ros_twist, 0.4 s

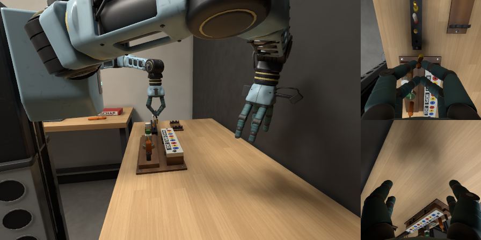R 506 -277 153, -6 12 -99, -91 -41 0, 110, tips 19 -63 131, 19 63 131, -19 63 131, -19 -63 131. L 372 203 130, 0 0 -100, 96 -27 0, 4, tips 19 7 130, 19 -14 130, -19 -7 130, -19 5 130. Base. Camera 105 -625 309, 42 87 -25, 90 -43 -1

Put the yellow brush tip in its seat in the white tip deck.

right_twist: {linear: {x: 0.001, y: -0.002, z: -0.001}, angular: {x: 0.00, y: 0.00, z: 0.00}}
right_gripper: {position: 0.110}
right_thumb: {thumb_x: 0.000, thumb_y: 0.000, thumb_z: 0.000}
right_index: {index_x: 0.000, index_y: 0.000, index_z: 0.000}
right_middle: {middle_x: 0.000, middle_y: 0.000, middle_z: 0.000}
right_ring: {ring_x: 0.000, ring_y: 0.000, ring_z: 0.000}
left_twist: {linear: {x: 0.034, y: -0.226, z: -0.009}, angular: {x: 0.00, y: 0.00, z: 0.00}}
left_gripper: {position: 0.000}
left_thumb: {thumb_x: 0.000, thumb_y: 0.000, thumb_z: 0.000}
left_index: {index_x: 0.000, index_y: 0.000, index_z: 0.000}
left_middle: {middle_x: 0.000, middle_y: 0.000, middle_z: 0.000}
left_ring: {ring_x: 0.000, ring_y: 0.000, ring_z: 0.000}
cmd_vel: {linear: {x: 0.000, y: 0.000}, angular: {z: 0.000}}
